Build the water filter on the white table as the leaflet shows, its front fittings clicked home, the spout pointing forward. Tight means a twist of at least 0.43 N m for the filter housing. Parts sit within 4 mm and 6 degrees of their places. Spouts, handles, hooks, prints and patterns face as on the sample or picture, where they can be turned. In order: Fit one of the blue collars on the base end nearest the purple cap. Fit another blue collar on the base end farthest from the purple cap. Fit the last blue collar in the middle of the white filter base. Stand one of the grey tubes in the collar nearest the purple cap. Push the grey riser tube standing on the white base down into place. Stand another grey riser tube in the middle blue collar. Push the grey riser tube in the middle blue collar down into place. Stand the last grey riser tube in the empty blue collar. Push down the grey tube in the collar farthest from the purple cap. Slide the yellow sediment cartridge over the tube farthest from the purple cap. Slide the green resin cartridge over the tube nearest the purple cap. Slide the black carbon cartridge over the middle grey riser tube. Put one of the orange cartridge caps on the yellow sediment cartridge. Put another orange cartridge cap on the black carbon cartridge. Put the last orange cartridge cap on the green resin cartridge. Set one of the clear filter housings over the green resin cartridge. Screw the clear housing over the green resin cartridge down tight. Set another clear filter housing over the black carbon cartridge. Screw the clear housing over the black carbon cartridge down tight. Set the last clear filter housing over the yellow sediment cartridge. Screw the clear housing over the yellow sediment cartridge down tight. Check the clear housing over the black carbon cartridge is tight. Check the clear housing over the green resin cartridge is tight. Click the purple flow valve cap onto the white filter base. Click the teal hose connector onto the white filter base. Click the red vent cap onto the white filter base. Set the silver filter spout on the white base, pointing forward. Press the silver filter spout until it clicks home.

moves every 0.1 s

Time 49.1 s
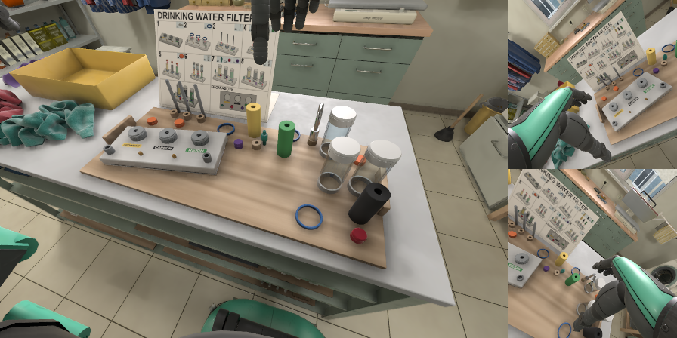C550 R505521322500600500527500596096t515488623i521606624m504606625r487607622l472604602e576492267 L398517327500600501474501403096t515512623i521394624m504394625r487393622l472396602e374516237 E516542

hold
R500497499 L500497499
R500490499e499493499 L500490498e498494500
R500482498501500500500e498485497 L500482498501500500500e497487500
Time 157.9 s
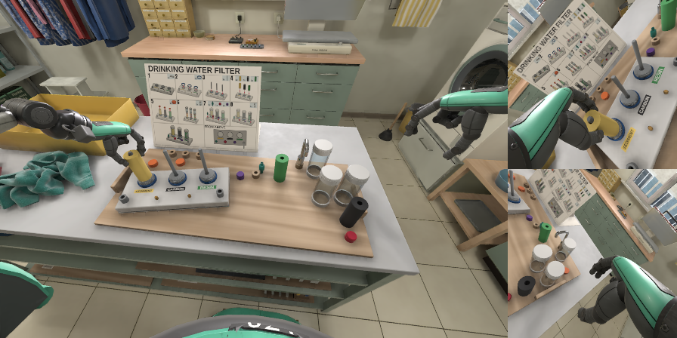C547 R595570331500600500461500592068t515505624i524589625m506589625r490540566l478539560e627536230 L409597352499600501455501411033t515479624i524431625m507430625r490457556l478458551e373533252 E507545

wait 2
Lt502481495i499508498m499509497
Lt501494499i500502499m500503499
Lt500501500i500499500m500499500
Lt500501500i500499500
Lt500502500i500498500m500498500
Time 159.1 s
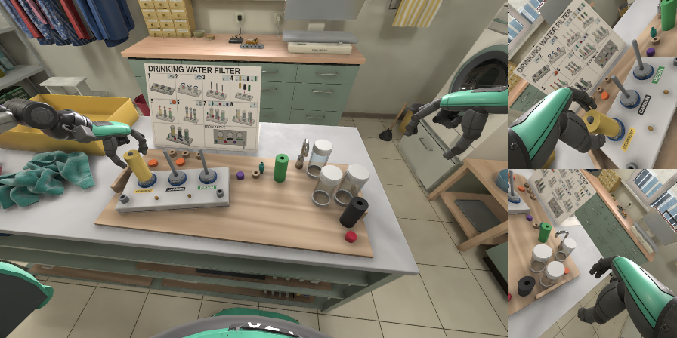C547 R595570331500600500461500592068t515505624i524589625m506589625r490540566l478539560e627536230 L409597352499600501455501411052t515487624i524421625m507420625r490458559l478460554e373533252 E507545

hold
Lr500500504l500500502
L500496500t500499500r500500502l500500502
L499482500r500500502
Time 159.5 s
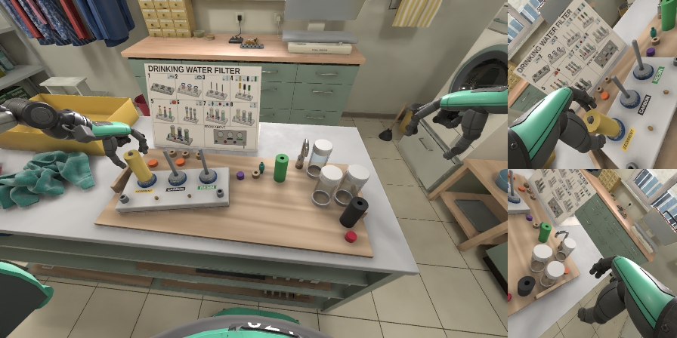C547 R595570331500600500461500592068t515505624i524589625m506589625r490540566l478539560e627536230 L409597352499600501455501411053t515488624i524420625m507419625r490459564l478461557e373533252 E507545

L503470500l500500502
L519472501
L536480503r500501501
L547489504l501500501
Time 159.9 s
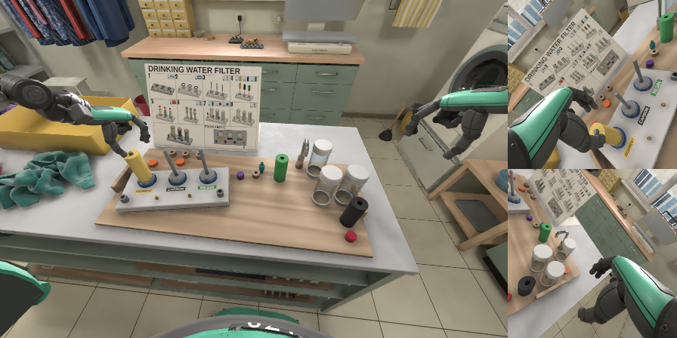C547 R595570331500600500461500592068t515505624i524589625m506589625r490540566l478539560e627536230 L417586353500600501455501411053t515487624i524420625m507419625r490459565l478461559e373535254 E507545

L551494504
L553497504
L553498504
L553500504
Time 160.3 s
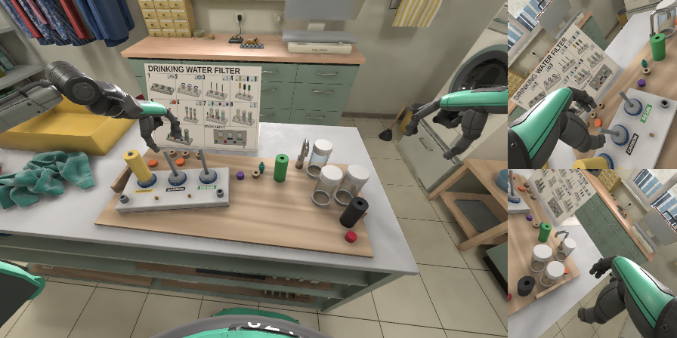C547 R595570331500600500461500592068t515505624i524589625m506589625r490540566l478539560e627536230 L440584354500600501456501410053t515487624i524420625m507419625r490460566l479461560e378548265 E507545

L553501504
L553501504
L553501504e530518533
L553502504e533514532
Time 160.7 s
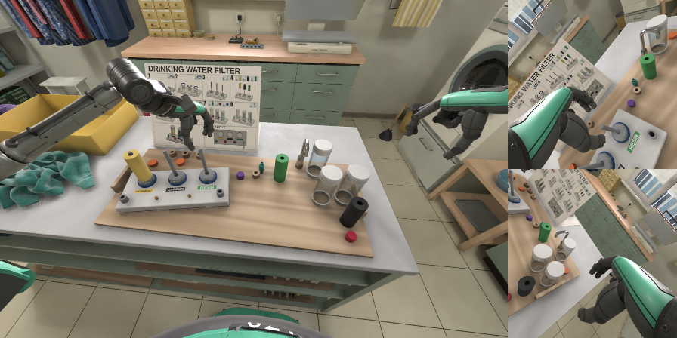C547 R595570331500600500461500592068t515505624i524589625m506589625r490540566l478539560e627536230 L463585356500600501455500410053t515487624i524420625m507419625r490460566l479461560e390558280 E507545

L553503504
L553503504500500500500
L552505504
L552506504
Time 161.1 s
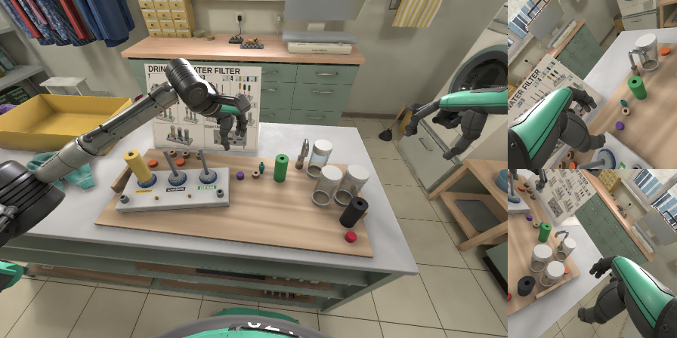C547 R595570331500600500461500592068t515505624i524589625m506589625r490540566l478539560e627536230 L486587358499600500456500410053t515487624i524420625m507419625r490460566l479461560e407564293 E507545

L552508504
L552510503
L550513503
L544518503500500499500e535503509
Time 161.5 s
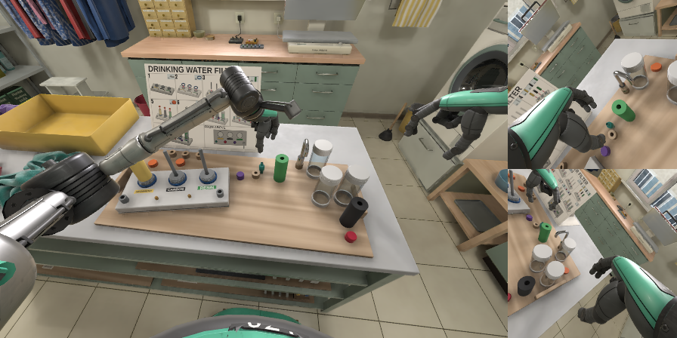C547 R595570331500600500461500592068t515505624i524589625m506589625r490540566l478539560e627536230 L509592360499600500455499410053t515487624i524420625m507419625r490460566l479461560e425567300 E507545

L536521503
L523522502
L511520501
L504511501
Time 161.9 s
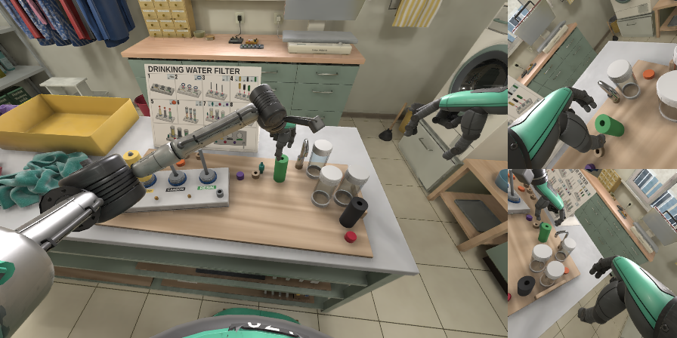C547 R595570331500600500461500592068t515505624i524589625m506589625r490540566l478539560e627536230 L520601361499600499455499410053t515487624i524420625m507419625r490460566l479461560e434569301 E507545

L500503500
hold
hold
L500506500
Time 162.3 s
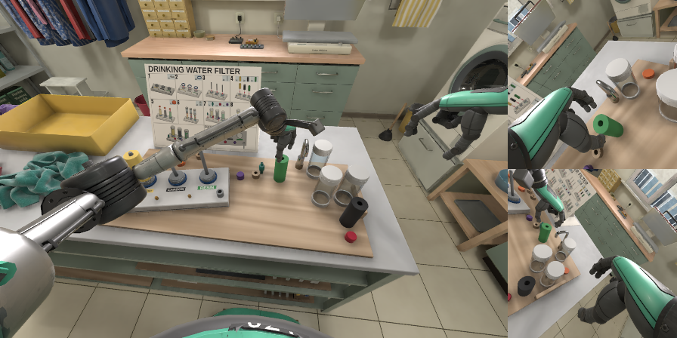C547 R595570331500600500461500592068t515505624i524589625m506589625r490540566l478539560e627536230 L520602361500600500455500410053t515487624i524420625m507419625r490460566l479461560e435569301 E507545

L500513500
L499515500
L499514500
L500514500
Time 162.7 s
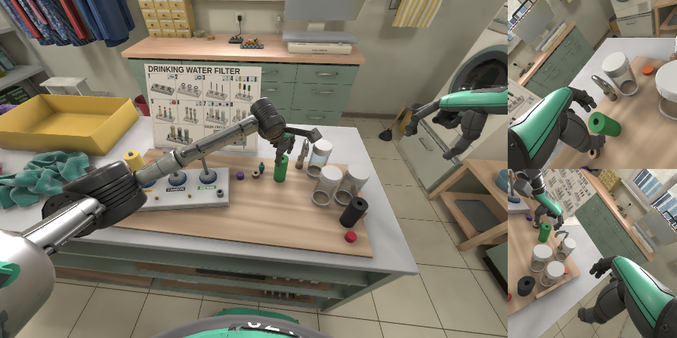C547 R595570331500600500461500592068t515505624i524589625m506589625r490540566l478539560e627536230 L520607361500600500455500410053t515487624i524420625m507419625r490460566l479461560e434571299 E507545

L500513499
L500507499
L500502500
hold
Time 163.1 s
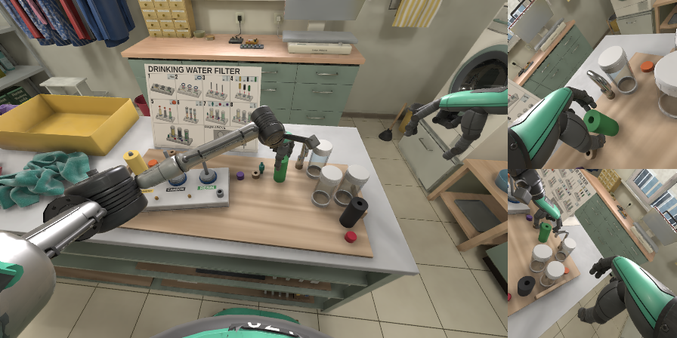C547 R595570331500600500461500592068t515505624i524589625m506589625r490540566l478539560e627536230 L520611361500600500455500410053t515487624i524420625m507419625r490460566l479461560e434573299 E507545

Lt500495500i499505500m500505500
hold
Lt500495500i500505500m500505500
Lt500496500i500505500m500505500
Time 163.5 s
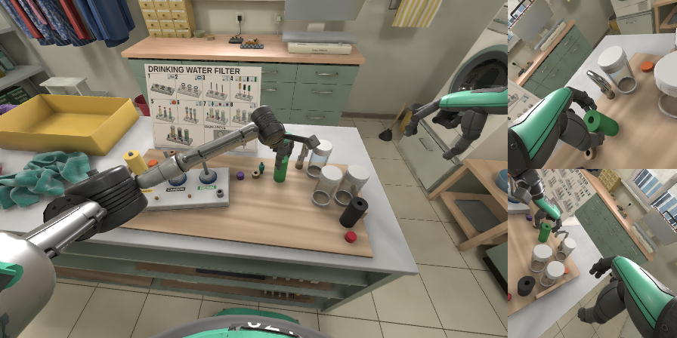C547 R595570331500600500461500592068t515505624i524589625m506589625r490540566l478539560e627536230 L520611361500600500455500410043t515482625i524425625m507424625r490460566l479461560e435573299 E507545

Lt500496500i500505500m500505500
Lt500496500i500505500m500505500
Lt500496500i500504500m500505500
Lt499501500i500505500m500499500
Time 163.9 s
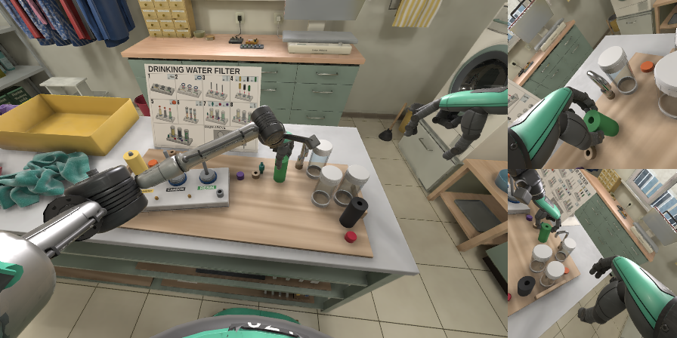C547 R595570331500600500461500592068t515505624i524589625m506589625r490540566l478539560e627536230 L520611361500600500455500410037t515480625i524430625m507428626r490460566l479461560e435573299 E507545

Lt500494499i500502500m500503499
Lt501483496i499505498m499507497r500500498l500500498
Lt502473493i499509497m499512496r500500497
Lt502473493i498511497m499512496l501500497
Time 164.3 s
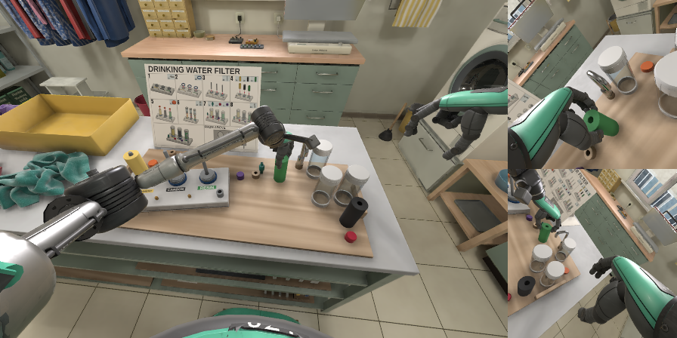C547 R595570331500600500461500592068t515505624i524589625m506589625r490540566l478539560e627536230 L520611361500600500455500410034t515478624i524430625m506429625r490460564l479461558e435573299 E507545

L499495500i499512497m500513496r500500497l501500497
L499486500t502475493r500500497
L500480500l500500498
L500479500r500500497l500500498
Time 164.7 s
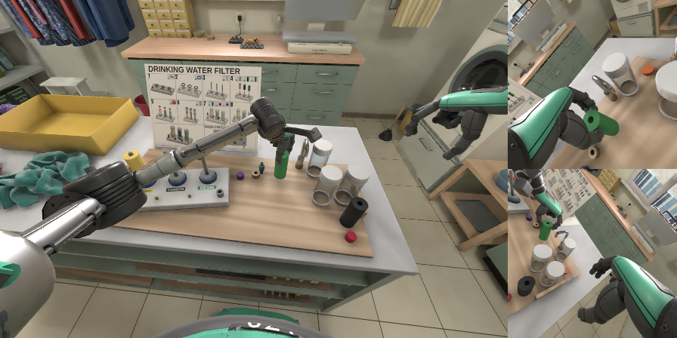C547 R595570331500600500461500592068t515505624i524589625m506589625r490540566l478539560e627536230 L520605361500600500455500410033t516478624i524430625m506429625r491460561l479461555e434571300 E507545

L500484500
L500491500i498512497r500500497l500499498
hold
hold
Lr499499499l500499498
